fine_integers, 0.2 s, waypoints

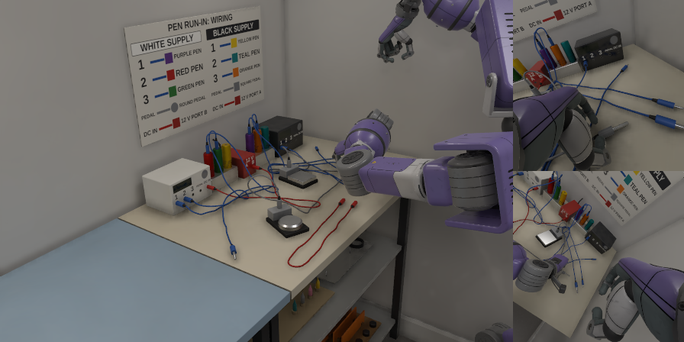R 598 -148 1158, -22 -27 -94, 90 30 -30, 13, tips 17 27 106, 18 67 107, 6 43 74, -10 40 66. L 685 -41 814, 13 -24 -96, -87 -49 0, 13, tips 18 -27 106, 17 -67 108, 6 -43 74, -10 -40 66. Base. Camera -411 999 1456, 78 -48 -40, -54 -84 -5
59835,-14790,115789,-17527,-25102,5464,1291,1718,2703,10641,1766,6653,10746,645,4335,7387,-970,4037,6617,68470,-4054,81376,25699,-15118,3538,1302,1769,-2690,10634,1725,-6674,10777,647,-4311,7385,-994,-4008,6567,0,0,0

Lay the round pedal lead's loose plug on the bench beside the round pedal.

59827,-14734,115792,-17523,-25103,5468,1331,1728,2707,10642,1764,6646,10739,645,4337,7398,-972,4036,6626,68709,-4458,80220,25688,-15117,3603,1293,1768,-2695,10633,1750,-6720,10758,647,-4315,7399,-992,-4007,6577,4,8,0
